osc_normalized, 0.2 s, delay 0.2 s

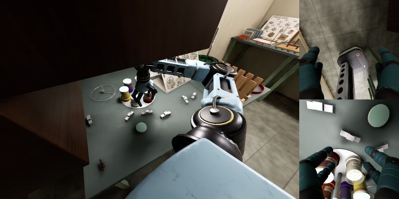R 394 -327 109, 1 -1 -100, 16 99 -1, 61, tips 19 -39 131, 19 38 131, -19 39 131, -19 -38 131. L 203 498 132, 0 0 -100, 87 -50 0, 112, tips 19 66 131, 19 -66 131, -19 -66 131, -19 66 131. Base. Head -47 46. Camera 106 -59 516, 47 -51 -72, -73 -68 0

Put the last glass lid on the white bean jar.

[-0.118, 0.171, -0.077, 0.005, 0.008, 0.175, -0.10, 0.000, 0.000, 0.000, 0.000, 0.000, 0.000, 0.000, 0.000, 0.000, 0.000, 0.000, 0.000, 0.000, 0.000, 0.000, 0.000, 0.000, 0.000, -1.00, 0.000, 0.000, 0.000, 0.000, 0.000, 0.000, 0.000, 0.000, 0.000, 0.000, 0.000, 0.000, 0.000, 0.000, 0.000, 0.000, 0.000]
